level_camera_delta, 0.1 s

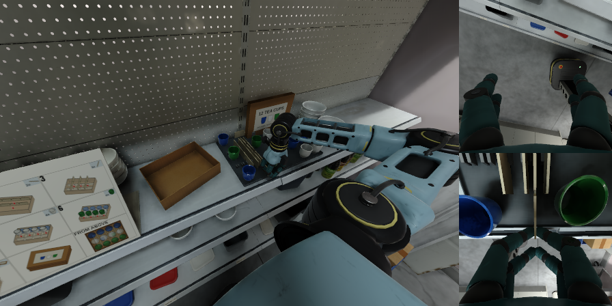R 172 488 404, 1 100 -1, 90 0 43, 0, tips 19 -7 131, 19 7 131, -19 5 130, -19 -6 130. L -521 416 -162, 0 100 0, 74 0 67, 112, tips 19 66 131, 19 -66 131, -19 -66 131, -19 66 131. Base. Head -42 43. Camera 541, 0 69 73, 100 0 0

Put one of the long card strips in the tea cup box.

R510499482498500499501t500511495i500482490m500484491r500516491 L500500500 B500500500
